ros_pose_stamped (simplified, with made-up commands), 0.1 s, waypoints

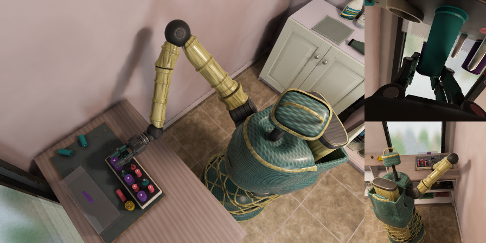R 752 -121 141, 89 45 0, -45 89 0, 37. Base. Camera 571 294 1212, -14 -45 -88, -97 25 3
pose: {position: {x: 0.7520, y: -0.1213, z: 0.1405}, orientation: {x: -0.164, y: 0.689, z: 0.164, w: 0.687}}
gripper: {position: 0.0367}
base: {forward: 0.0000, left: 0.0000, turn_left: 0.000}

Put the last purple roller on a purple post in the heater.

pose: {position: {x: 0.7521, y: -0.1220, z: 0.1061}, orientation: {x: -0.164, y: 0.690, z: 0.165, w: 0.686}}
gripper: {position: 0.0298}
base: {forward: 0.0001, left: 0.0000, turn_left: 0.000}
